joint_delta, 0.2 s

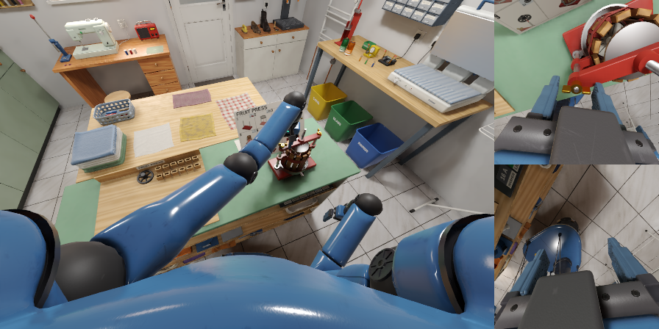R joints 40 -9 121 0 -112 -20, 300 -400 918, 0 0 -100, -34 -94 0, 94. L joints -35 60 43 0 -103 26, 610 -162 1087, 0 0 -100, -17 -99 0, 53. Torso joints 758. Base. Camera 101 0 1672, 56 1 -83, 1 -100 0

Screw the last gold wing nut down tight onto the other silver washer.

L500502495500502520500 B500500500
